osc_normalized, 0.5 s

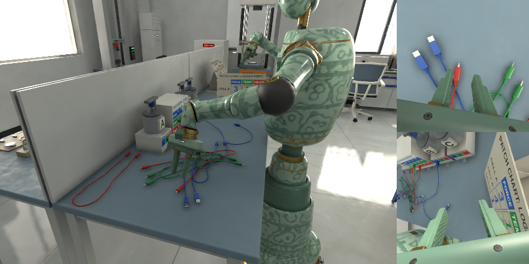R 352 -458 314, 35 55 -75, 26 -83 -49, 50. L 391 525 68, 10 40 -91, 98 -21 1, 30. Base. Camera 122 1119 499, 29 -87 -40, -95 -32 1

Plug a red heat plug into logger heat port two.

[0.000, 0.000, 0.000, 0.000, 0.000, 0.000, 0.09, -0.011, 0.024, -0.047, 0.002, -0.002, 0.016, 0.46, 0.000, 0.000, 0.000]
